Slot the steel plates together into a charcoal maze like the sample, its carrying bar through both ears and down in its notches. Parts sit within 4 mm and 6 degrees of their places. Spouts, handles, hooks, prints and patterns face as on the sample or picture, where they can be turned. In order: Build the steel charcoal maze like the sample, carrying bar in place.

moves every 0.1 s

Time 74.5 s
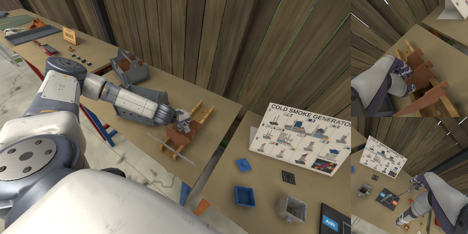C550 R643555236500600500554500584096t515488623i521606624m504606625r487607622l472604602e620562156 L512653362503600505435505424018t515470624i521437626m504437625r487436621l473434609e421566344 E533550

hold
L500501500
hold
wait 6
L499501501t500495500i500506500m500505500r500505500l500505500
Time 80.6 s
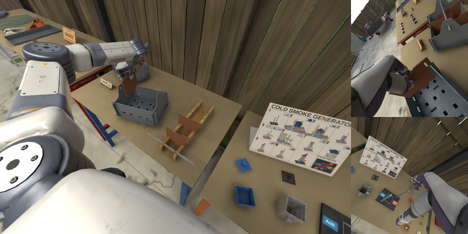C550 R643555236500600500554500584096t515488623i521606624m504606625r487607622l472604602e620562156 L437624425494600501588506453000t515461624i520447626m503448625r487451622l473451609e419556344 E533550

L497538502e511513505
L499535500m501500500r501503498
L500531499500500500500
L501525499
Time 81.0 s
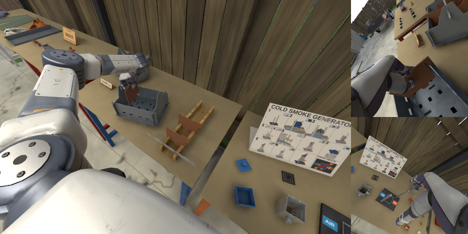C550 R643555236500600500554500584096t515488623i521606624m504606625r487607622l472604602e620562156 L436640425494600502589506455000t515461624i520447626m504448625r488451621l473451609e423562346 E533550

L501519499
L500513500m500501500r500502499
L500508500
L500503499
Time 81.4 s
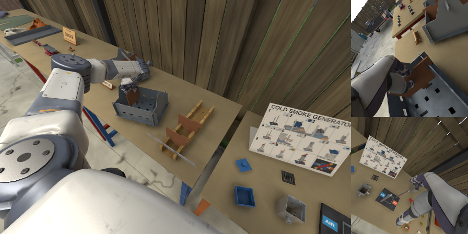C550 R643555236500600500554500584096t515488623i521606624m504606625r487607622l472604602e620562156 L436647426494600502589506455000t515461624i520447626m504448625r487451621l473451609e425565346 E533550

L500501499
hold
hold
L501498500
hold
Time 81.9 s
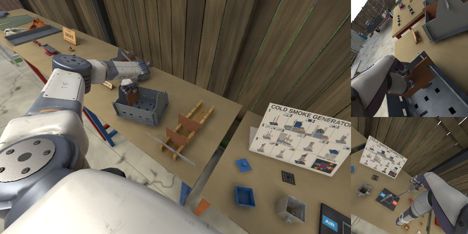C550 R643555236500600500554500584096t515488623i521606624m504606625r487607622l472604602e620562156 L436647425494600502589506455000t515461624i520447626m504448625r487451621l473451609e426565346 E533550

hold
L500497499
hold
hold
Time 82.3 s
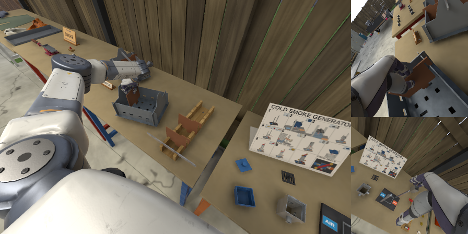C550 R643555236500600500554500584096t515488623i521606624m504606625r487607622l472604602e620562156 L436647425494600502589506455000t515461624i520447626m504448625r487451621l473451609e425565346 E533550

hold
hold
L501499500
L501500501501500501500
L502501502502500501500
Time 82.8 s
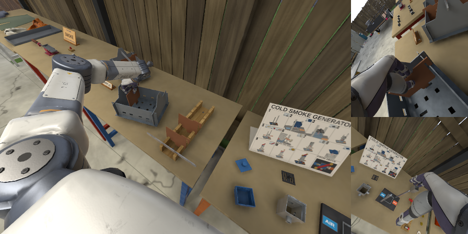C550 R643555236500600500554500584096t515488623i521606624m504606625r487607622l472604602e620562156 L436647426494600502589507455000t515461624i520447626m504448625r487451621l473451609e426565346 E533550

L502502503503499501500
L501502502
L501503501
L500504500501500500500
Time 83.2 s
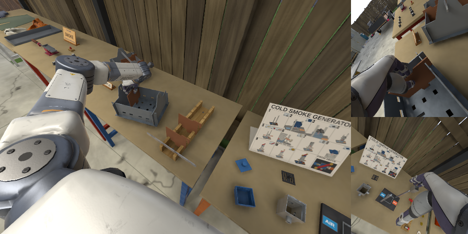C550 R643555236500600500554500584096t515488623i521606624m504606625r487607622l472604602e620562156 L437648427493600505589509456000t515461624i520447626m504448625r487451621l473451609e427566347 E533550

L500504500
L500504499
L500499500
hold
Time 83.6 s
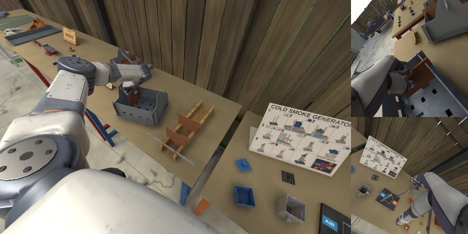C550 R643555236500600500554500584096t515488623i521606624m504606625r487607622l472604602e620562156 L437650427493600505589509456000t515461624i520447626m504448625r487451621l473451609e427567347 E533550

hold
L500498499
hold
hold
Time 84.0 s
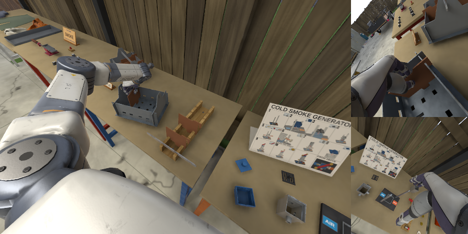C550 R643555236500600500554500584096t515488623i521606624m504606625r487607622l472604602e620562156 L437649427493600505589509456000t515461624i520447626m504448625r487451621l473451609e427567347 E533550

L500497500
L500495500
L500494499
L500495499
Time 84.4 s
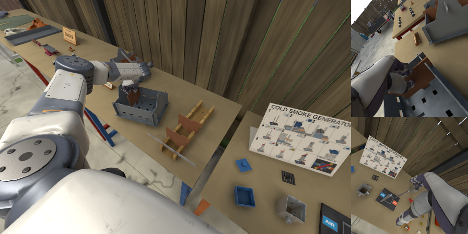C550 R643555236500600500554500584096t515488623i521606624m504606625r487607622l472604602e620562156 L437648427493600505589509456000t515461624i520447626m504448625r487451621l473451609e427566347 E533550

hold
hold
L500498500
hold
hold
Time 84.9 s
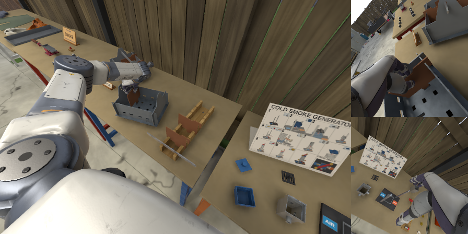C550 R643555236500600500554500584096t515488623i521606624m504606625r487607622l472604602e620562156 L436647427493600505589509456000t515461624i520447626m504448625r487451621l473451609e426566347 E533550

L500499499
L500500499
L499501499
L499503499500501500500
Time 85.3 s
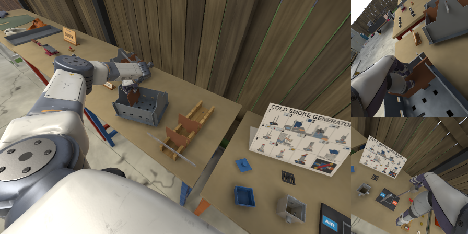C550 R643555236500600500554500584096t515488623i521606624m504606625r487607622l472604602e620562156 L436648427493600505589509456000t515461624i520447626m504448625r487451621l473451609e426566347 E533550

L500504499
L500504499
L500504500
L500504500
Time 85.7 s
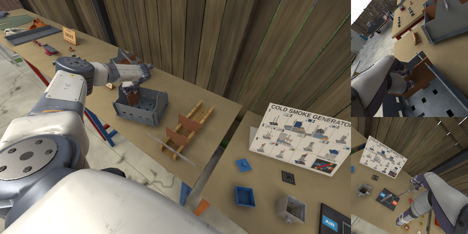C550 R643555236500600500554500584096t515488623i521606624m504606625r487607622l472604602e620562156 L436650426493600505589509455000t515461624i520447626m504448625r487451621l473451609e427567346 E533550

L501504500
L500504499t500483494r501501499
L500504499
L500504500
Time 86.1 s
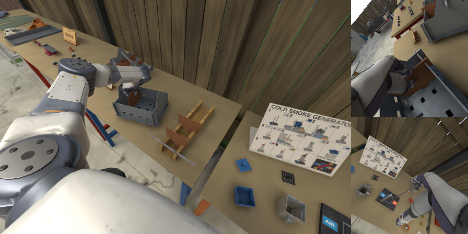C550 R643555236500600500554500584096t515488623i521606624m504606625r487607622l472604602e620562156 L436652426493600505589509455000t515461624i520447626m504448625r488450621l473451609e427568347 E533550

L500504500
L500504500
L500504499
L501502499
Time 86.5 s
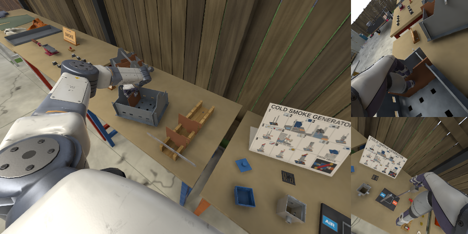C550 R643555236500600500554500584096t515488623i521606624m504606625r487607622l472604602e620562156 L436655427493600506589509455000t515460624i520447626m504448625r488450621l473451609e428570347 E533550

L500501499
hold
L500501500
hold
L500499500
hold
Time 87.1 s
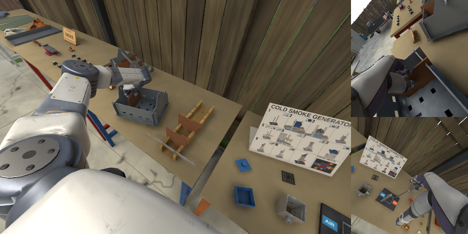C550 R643555236500600500554500584096t515488623i521606624m504606625r487607622l472604602e620562156 L436655427493600506589509455000t515460624i520447626m504448625r488450621l473451609e428570347 E533550

Li500513495r500501500
hold
hold
hold
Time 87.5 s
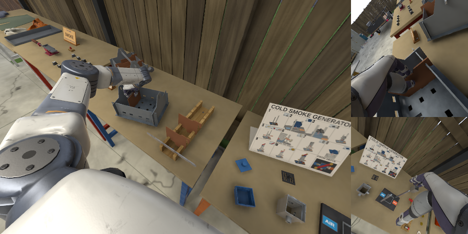C550 R643555236500600500554500584096t515488623i521606624m504606625r487607622l472604602e620562156 L436655427493600505589509455000t515461624i522447626m504448625r487450622l473450609e428570347 E533550

L500501500t500489496i499508497m500501500
Lt500497499i500502499m500501500r500501500
Lt500502500i500498500m500498500r500498500l500498500
Lt500503500i500496500m500496500r500496500l500497500
Lt500506500i500492500m500492500r500491500l499493500
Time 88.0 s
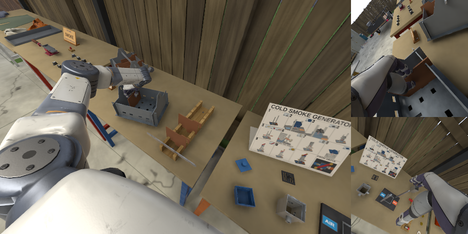C550 R643555236500600500554500584096t515488623i521606624m504606625r487607622l472604602e620562156 L436655427493600506589509455004t515463624i522444626m504445626r487447622l473448609e428570347 E533550

L500500500t500510500i500489499m500491500r500488500l499490500
Lt500506500i500493499
Ll499492501
Li499500500l500494501
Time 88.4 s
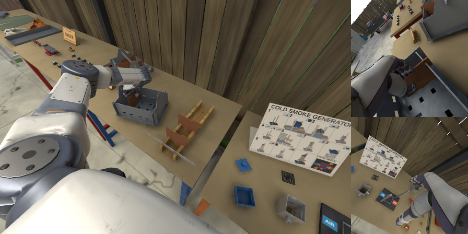C550 R643555236500600500554500584096t515488623i521606624m504606625r487607622l472604602e620562156 L436655427493600506589509455019t515470624i522436625m504437625r487436622l472437609e428570347 E533550

Lt500499500l500496500
L500499500i500501500
L500496500i500501500
L500491500
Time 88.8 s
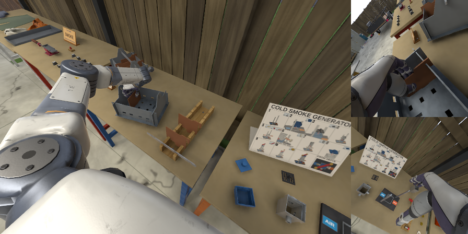C550 R643555236500600500554500584096t515488623i521606624m504606625r487607622l472604602e620562156 L436654426493600506589509455018t515470625i521437625m504437626r487436622l472434609e428569347 E533550

L500483500
L501475499
L504470497500502500500
L509470495500505500500
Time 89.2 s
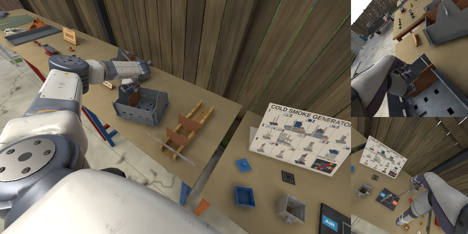C550 R643555236500600500554500584096t515488623i521606624m504606625r487607622l472604602e620562156 L437643426493600506588509454018t515469625i521437625m504437626r487436622l472434609e424565346 E533550

L515473491499510501500
L521477487498513501500
L526480483497516501500
L529483481497518501500e490488496
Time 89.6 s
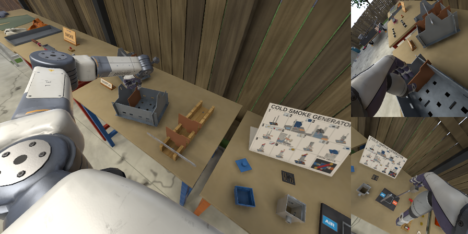C550 R643555236500600500554500584096t515488623i521606624m504606625r487607622l472604602e620562156 L447634420493600505577509437018t515469625i521437625m504437626r487436622l472434609e418560343 E533550

L530484481497518502500
L530485481498518502500
L530487480498519502500
L530489480497519502500
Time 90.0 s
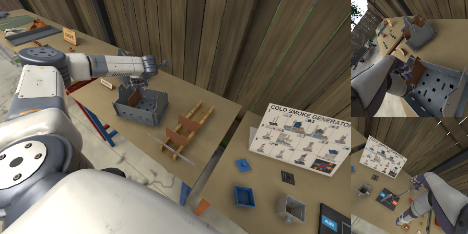C550 R643556236500600500554500584096t515488623i521606624m504606625r487607622l472604602e620562156 L459628412490599504557509418018t515469625i521437625m504437626r487436622l472434609e414557342 E533550

L531491481497519502500
L531493481498519502500
L531494480498519502500
L531495480498518502500e502495502
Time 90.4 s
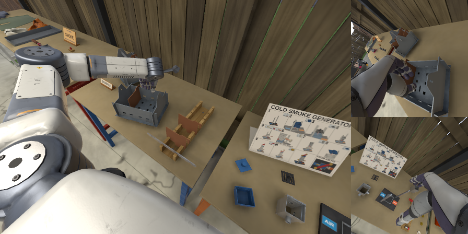C550 R643556236500600500554500584096t515488623i521606624m504606625r487607622l472604602e620562156 L472625404488599504533507406018t515469625i521437625m504437626r487436622l472434609e414557341 E533550

L530496481498518502500e504495503
L530498481499519503500e505497503
L531500480499519503500e506499504
L530503480499518503500e508499505
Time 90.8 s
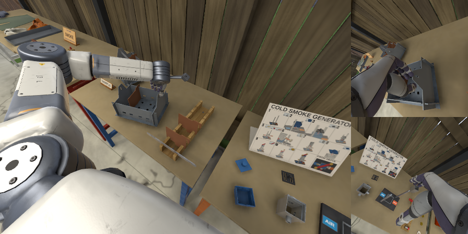C550 R643555236500600500554500584096t515488623i521606624m504606625r487607622l472604602e620562156 L484624396485599506506507400018t515469625i521437625m504437626r487436622l472434609e416555343 E533550

L529504481499518503500
L530505481499519502500
L531506480499519502500
L532508479500519503500
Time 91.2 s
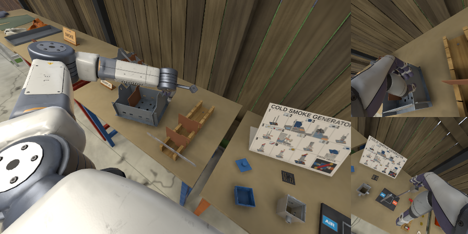C550 R643555236500600500554500584096t515488623i521606624m504606625r487607622l472604602e620562156 L497626388483598509479505402018t515469625i521437625m504437626r487436622l472434609e420555345 E533550

L531510479501519503500
L531512479500519503500e516502507
L530514480500518503500e518500508
L529515481501518502500
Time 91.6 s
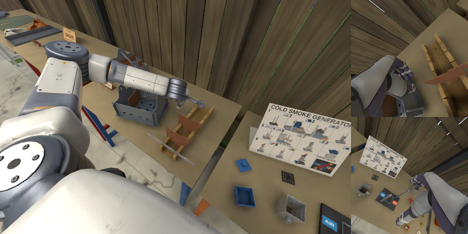C550 R643555236500600500554500584096t515488623i521606624m504606625r487607622l472604602e620561156 L510631380482597515454505412018t515469625i521437625m504437626r487436622l472434609e427556348 E533550

L528517481501517502500
L525519483500515502500
L519525487500512502500
L513529491500509501500
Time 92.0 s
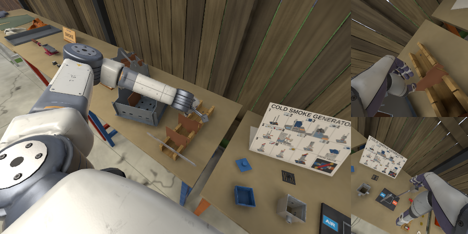C550 R643554236500600500554500584096t515488623i521606624m504606625r487607622l472604602e620562156 L519640373482596519437503423018t515469624i521437625m504437626r487436622l472434609e435559350 E533550

L507531496e513513502
L503531499500502500500
L500525500
L500518499
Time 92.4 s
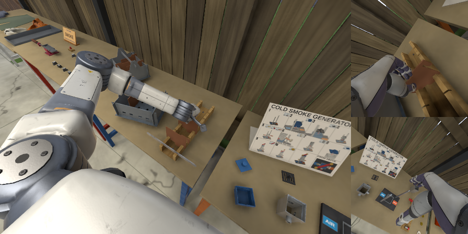C550 R643555236500600500554500584096t515488623i521606624m504606625r487607622l472604602e620562156 L520652373482596520434503425018t515469624i521437625m504437626r487436622l472434609e439565351 E533550

L500511500
L500506500
hold
L500501500
hold
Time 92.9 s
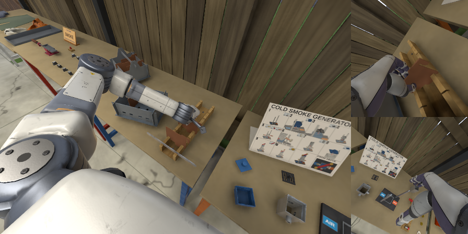C550 R643555236500600500554500584096t515488623i521606624m504606625r487607622l472604602e620562156 L520654373482596520434503425018t515469625i521437625m504437626r487436622l472434609e440567351 E533550

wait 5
L499501500
hold
hold
hold
L501498500t500495500i500505500m500505500r500505500l500505500
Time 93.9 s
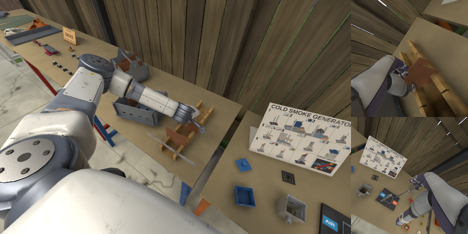C550 R643555236500600500554500584096t515488623i521606624m504606625r487607622l472604602e620562156 L520654373482596520434503425018t515469625i521437625m504437626r487436622l472434609e440568351 E533550

L501497501
Lt500495500i500505500m500506500r500505500l500505500
Lt500495500i500505500m500506500r500506500l500505500
Lt500495500i500505500m500506500r500505500l500505500
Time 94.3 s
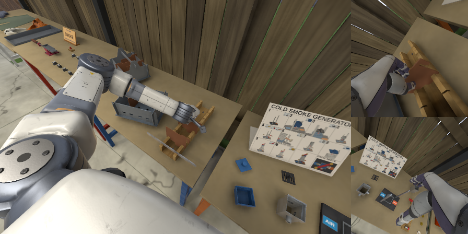C550 R643555236500600500554500584096t515488623i521606624m504606625r487607622l472604602e620562156 L520654373482596520434503425006t515464625i521443626m504444626r487442622l472441609e440567351 E533550

Lt500495500i500506500m500506500r500506500l500505500
Lt500495500i500505500r500505500l500505500
Lt500494498i500503499m500502499r500506500l500506500
Lt501487495i499505497m500502498
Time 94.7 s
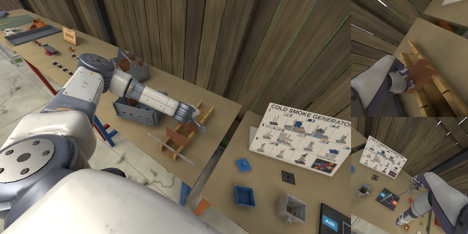C550 R643555236500600500554500584096t515488623i521606624m504606625r487607622l472604602e620562156 L521653373482596520434503425000t515462626i521447626m504448626r487449622l472447609e440567351 E533550

L500499500t502481492i499508496m500504497r501503499
L500495500r501504498
L500486500t501481493i500509497m500506498l500501500
L500475500t501482493
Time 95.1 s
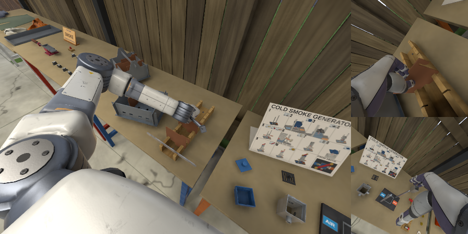C550 R643555236500600500554500584096t515488623i521606624m504606625r487607622l472604602e620562156 L520652373482596519434503425000t516460624i521447625m504448626r487449623l472450609e439566350 E533550

L498466501501501500500m501506497l500501500e491480500
L494460503501503500500m501505497
L486458507500507500500
L478457510499511500500i499510496r500501499
